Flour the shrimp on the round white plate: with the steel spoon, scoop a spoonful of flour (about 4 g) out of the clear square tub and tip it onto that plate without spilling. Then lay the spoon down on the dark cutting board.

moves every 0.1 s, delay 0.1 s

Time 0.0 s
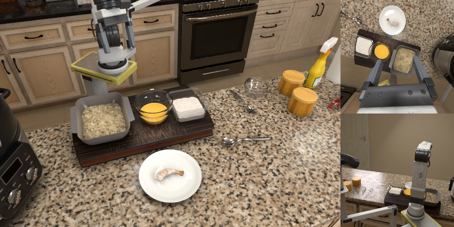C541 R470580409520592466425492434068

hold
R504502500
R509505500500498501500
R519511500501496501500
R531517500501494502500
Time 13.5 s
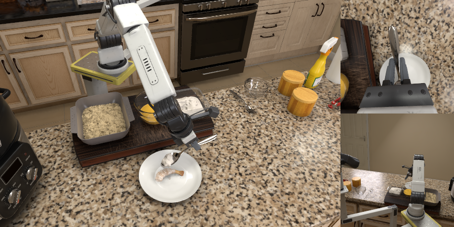C541 R523647383547587517535499406011

R494487498506500483500
R493488497506500483500
R492489497507500483500
R491489497507500483500
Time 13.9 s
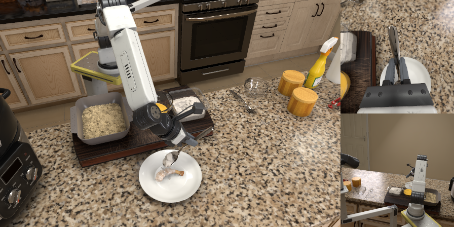C541 R521641382567570524534500406011

R491489497506500483500
R490490496506500483500
R489491496507500483500
R489492495507500483500
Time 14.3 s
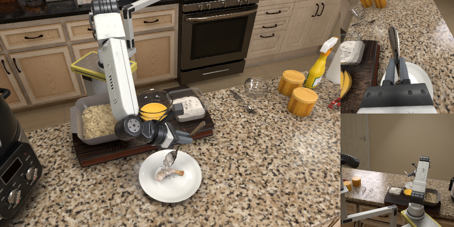C541 R517637380582548530534500406011

R488492495506500483500
R488494496506500483500
R488495496506500484500
R490496496505500487500
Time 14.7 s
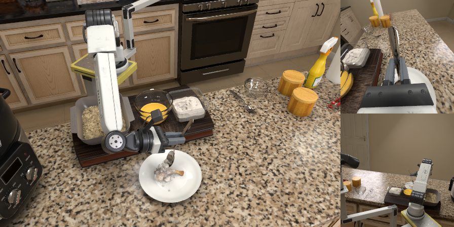C541 R512633378591523533534500406011

R493497497504500491500
R497499499502500495500
hold
R500500500
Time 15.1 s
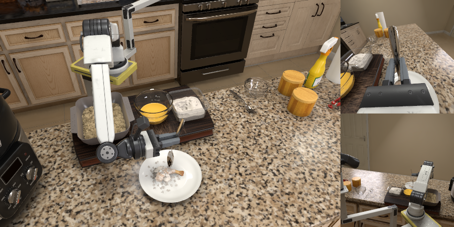C541 R508632377594507534534501406011

hold
hold
R501496501500500501500
R501490502499500502500
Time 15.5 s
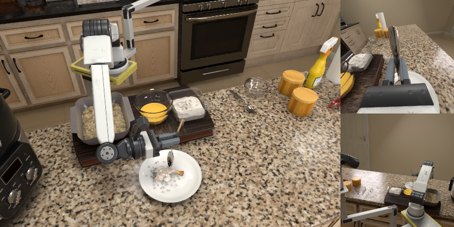C541 R508632377594507534534500406011

R501480507498499505500
R502471515497499508500
R502468526495499511500
R501469537494499513500
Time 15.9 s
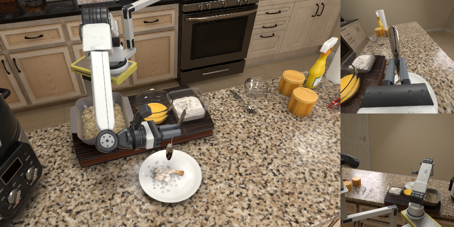C541 R509624380593515534535500406011

R500475545494498514500
R500481548494498514500
R500487550493498515500
R499492552493498515500
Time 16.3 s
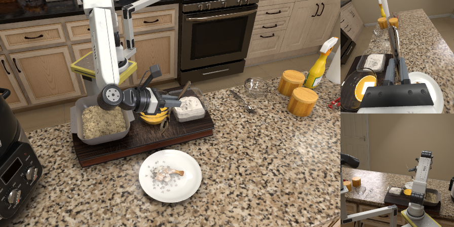C541 R509613398587536534537499407011

R499497553493498516500
R499500552493499516500
R498503552493499516500
R498507552493498517500
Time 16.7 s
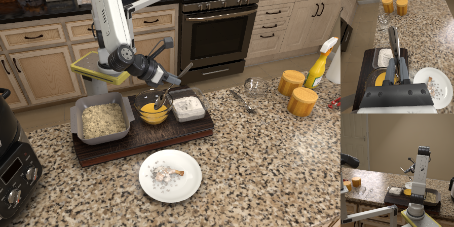C541 R509611421575559530539498408011

R498512551492498518500
R498516550492498518500
R497521549492498519500
R497525546491498520500
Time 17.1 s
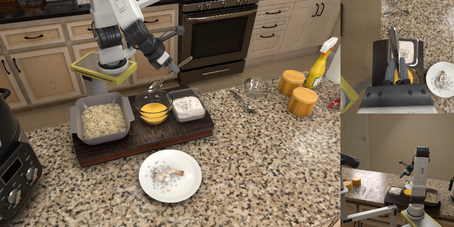C541 R508616443556579524542498409011

R497531542491498520500
R497536537491498519500
R496542531492499519500
R497547524493499518500
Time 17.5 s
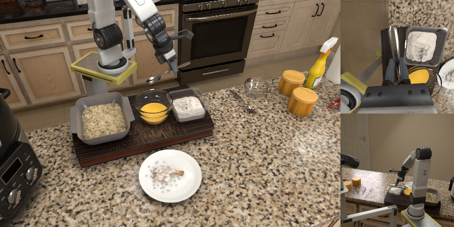C541 R507630461530595513546498411011

R498548516494499513500
R498548510497499507500
R498541505499500503500
R499530502
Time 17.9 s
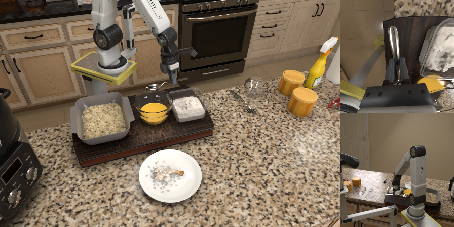C541 R506650469511599505547500412011

R500520500
R500513500
R500507500
R500504500
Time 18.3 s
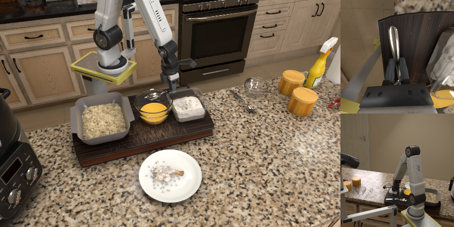C541 R505660470510599505547500412011

R500503500
R500503500
hold
hold
R500503500500500500523
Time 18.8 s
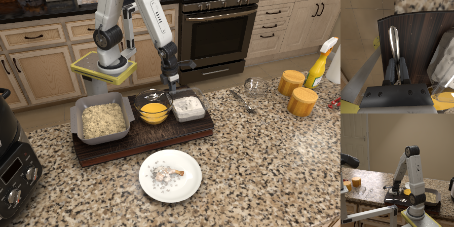C541 R505661470510599505547500412011

hold
hold
hold
R499500501
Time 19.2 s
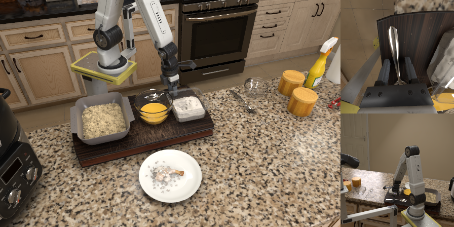C541 R505661470510599505547500412034

R499495501
R500485500
R500471499
R500459499500500500513
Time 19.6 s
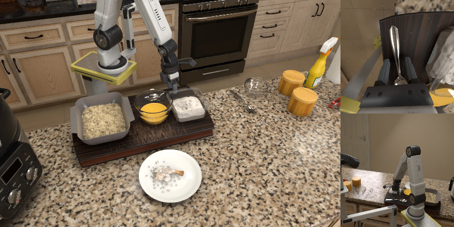C541 R505657470510599505547500412034

R500452500
R499450500500500500521
R499453499
R499460499
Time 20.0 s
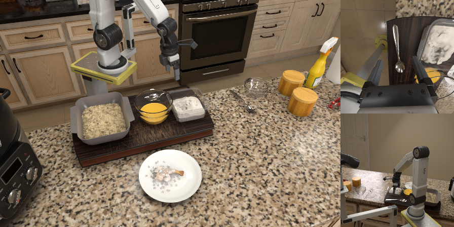C541 R505636470510599505547500412067

R499471500
R499483500
R500493500
hold
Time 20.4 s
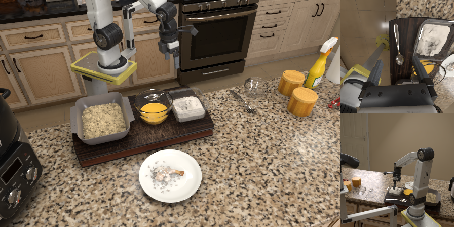C541 R505626469510599505547500412067

hold
hold
hold
hold
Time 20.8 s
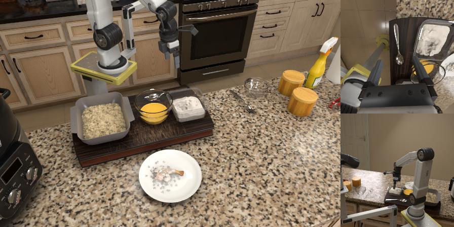C541 R505626469510599505547500412067

hold
hold
hold
